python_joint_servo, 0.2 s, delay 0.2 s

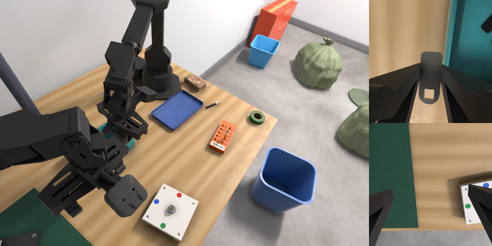R joints 55 33 45 0 105 53, 349 -66 209, -2 -4 -100, -2 100 -4, 66. L joints 64 10 98 0 70 153, 240 107 115, 2 -4 -100, -100 2 -2, 17. Camera 558 -146 660, -31 58 -75, 80 58 12
right.servo_j([0.952, 0.570, 0.777, -0.006, 1.834, 0.931])
right.gripper.move(0.066)
left.servo_j([1.113, 0.176, 1.708, -0.003, 1.214, 2.663])
left.gripper.move(0.017)

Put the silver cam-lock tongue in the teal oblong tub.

left.servo_j([1.258, 0.089, 1.868, -0.009, 1.185, 2.749])
left.gripper.move(0.007)
